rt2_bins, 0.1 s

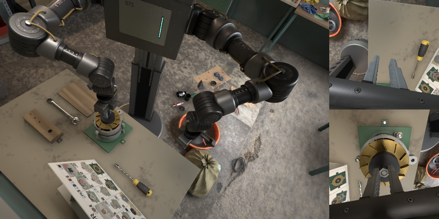R 417 -55 177, 0 0 -100, -99 13 -1, 18. L 481 320 232, 0 -1 -100, 88 -48 1, 22. Base. Camera 860 194 973, -58 0 -81, -25 95 18

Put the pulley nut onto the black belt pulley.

0 128 128 128 128 128 85 255 128 128 128 128 128 128 204 128 128 128
